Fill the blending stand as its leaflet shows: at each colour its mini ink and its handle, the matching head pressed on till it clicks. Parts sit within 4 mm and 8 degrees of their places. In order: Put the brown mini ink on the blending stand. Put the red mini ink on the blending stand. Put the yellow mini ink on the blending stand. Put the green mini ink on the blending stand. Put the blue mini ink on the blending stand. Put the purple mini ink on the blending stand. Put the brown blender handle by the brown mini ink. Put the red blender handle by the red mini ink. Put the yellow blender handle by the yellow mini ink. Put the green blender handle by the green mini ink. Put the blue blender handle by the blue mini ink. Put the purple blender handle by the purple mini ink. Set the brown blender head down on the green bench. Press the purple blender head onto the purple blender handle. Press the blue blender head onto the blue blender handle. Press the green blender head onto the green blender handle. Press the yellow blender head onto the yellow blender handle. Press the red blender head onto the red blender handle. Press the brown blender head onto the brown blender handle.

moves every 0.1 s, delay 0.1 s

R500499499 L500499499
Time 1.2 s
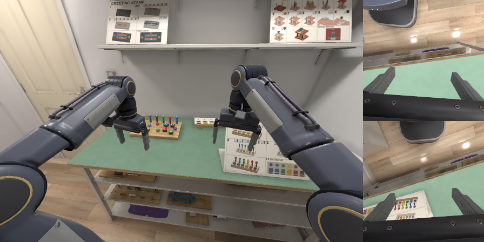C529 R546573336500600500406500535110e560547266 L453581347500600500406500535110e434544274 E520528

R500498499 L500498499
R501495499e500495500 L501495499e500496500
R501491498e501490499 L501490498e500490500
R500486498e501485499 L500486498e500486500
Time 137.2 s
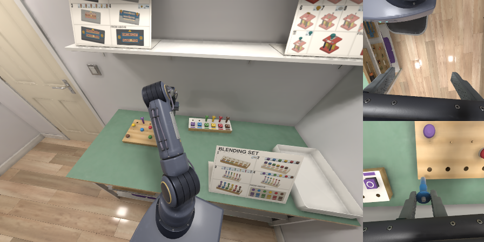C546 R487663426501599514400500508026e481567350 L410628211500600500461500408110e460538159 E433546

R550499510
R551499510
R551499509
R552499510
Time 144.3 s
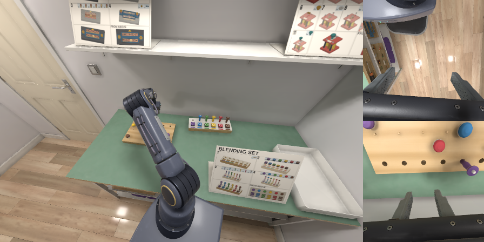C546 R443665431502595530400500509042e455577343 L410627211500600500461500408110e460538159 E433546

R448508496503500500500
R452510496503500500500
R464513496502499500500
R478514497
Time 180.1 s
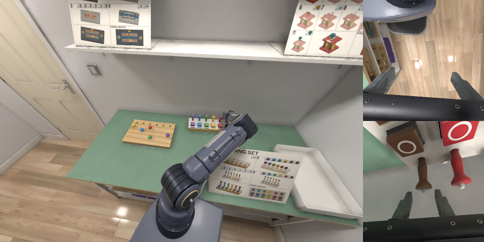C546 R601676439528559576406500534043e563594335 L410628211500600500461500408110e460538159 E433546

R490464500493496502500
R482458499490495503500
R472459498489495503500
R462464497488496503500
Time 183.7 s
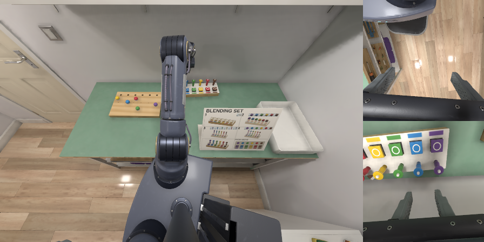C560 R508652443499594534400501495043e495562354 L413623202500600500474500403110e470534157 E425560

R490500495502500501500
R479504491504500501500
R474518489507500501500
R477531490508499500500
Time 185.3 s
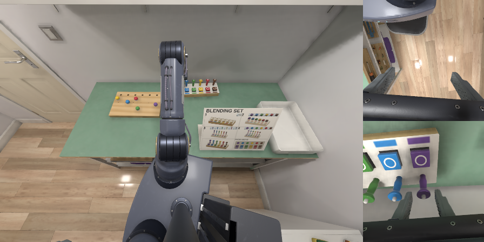C560 R497675444497588547400500494043e493569359 L413623202500600500474500403110e470534157 E425560

R500504501
hold
hold
R500498499500500500473
hold
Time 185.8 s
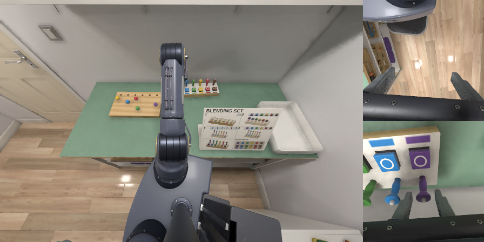C560 R497676444497588547400500494043e493570360 L413623202500600500474500403110e470534157 E425560

R500499499
hold
hold
hold
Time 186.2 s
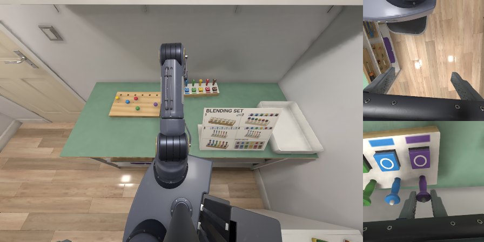C560 R497676444498588547400500494026e492570360 L413623202500600500474500403110e470534157 E425560

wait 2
R501494499
R501488499
R500481499
R500478499
R501479499
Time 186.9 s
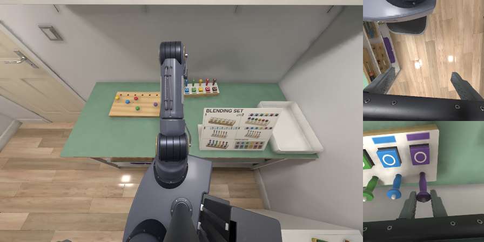C560 R497671444498588547400500494026e492566358 L413623201500600500474500403110e470534157 E425560

R501482501
R502486508
R505489517
R513492522
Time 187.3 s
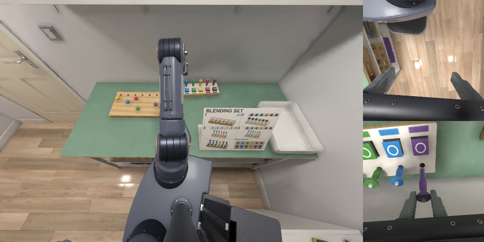C560 R497664447497589546400500494026e492566358 L413623202500600500474500403110e470534157 E425560

R522492524
R529495519
R533498514
R536500508501501499500
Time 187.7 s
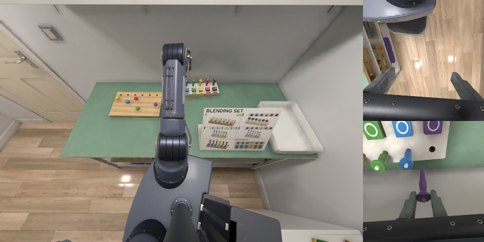C560 R507662456497589546400500494026e498573361 L413623202500600500474500403110e470534157 E425560

R536501504502502498500
R535501501502503498500
R535501500501503497500
R536501500501503497500
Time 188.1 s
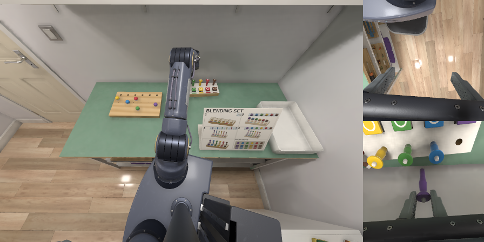C560 R522663458501588548400503497026e504576362 L413623201500600500474500403110e470534157 E425560

R535500500502503497500
R536501499502503497500
R535500500502503497500
R535500500501503497500
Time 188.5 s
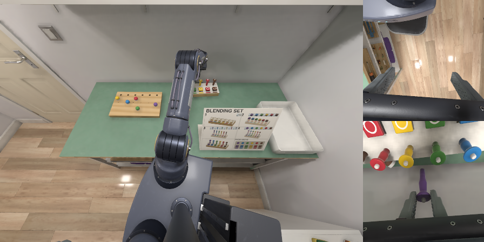C560 R537664458507587549400507501026e509580363 L413623201500600500474500403110e470534157 E425560

R534501500501503497500
R535501500502503497500
R532501500502503497500
R520500499
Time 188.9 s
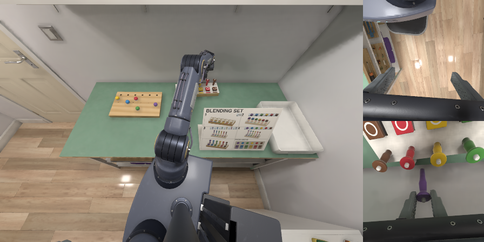C560 R551664459513585551401511506026e515585363 L413623201500600500474500403110e470534157 E425560

R507499499
hold
hold
R500499499
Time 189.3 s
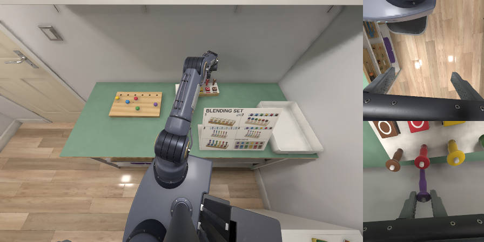C560 R555665459514585551401512507026e516585363 L413623201500600500474500403110e470534157 E425560

hold
R508500499501500499500
R521502500501501498500
R527509500501502497500
R524520500
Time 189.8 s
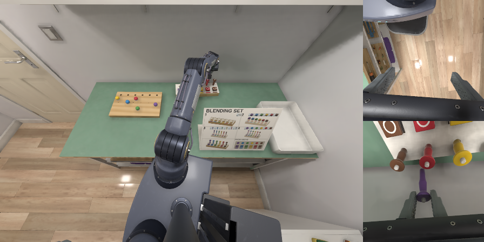C560 R561665459516584551401514508026e519590364 L413623201500600500474500403110e470534157 E425560

R516525500501501499500
R507525499
R498518499
R492508498
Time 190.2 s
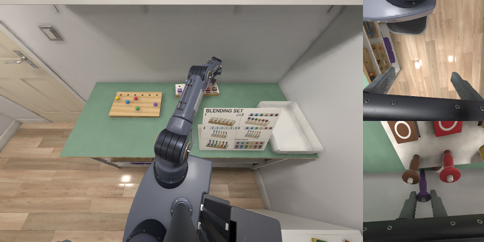C560 R566676459518584552402516509026e521598364 L413623201500600500474500403110e470534157 E425560

R489500498500499500500
R488498498499499501500
R487499498
R488499498499499501500
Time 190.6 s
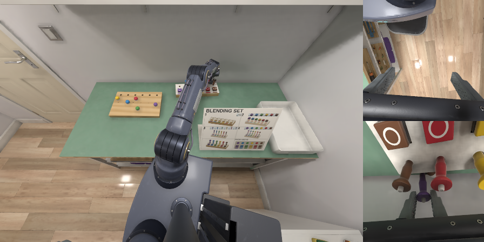C560 R562677459517584551401515508026e519596365 L413623201500600500474500403110e470534157 E425560

R488498499500499501500
R488499499500499501500
R488498499500499501500
R488498498499499501500
